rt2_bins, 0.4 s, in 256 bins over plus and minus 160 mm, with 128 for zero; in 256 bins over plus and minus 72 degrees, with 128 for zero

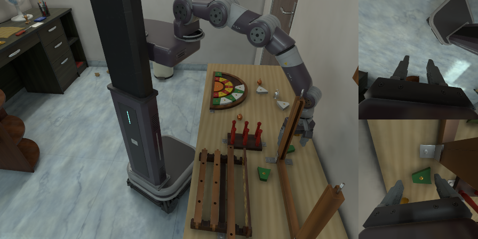R 23 -705 37, 0 0 -100, -64 77 0, 81. L 150 382 152, 0 0 -100, -76 -65 0, 47. Base. Camera -761 -763 745, 60 48 -65, 59 -80 -4

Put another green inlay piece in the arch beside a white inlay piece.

0 128 128 116 128 128 128 36 128 128 128 128 128 128 128 128 128 128
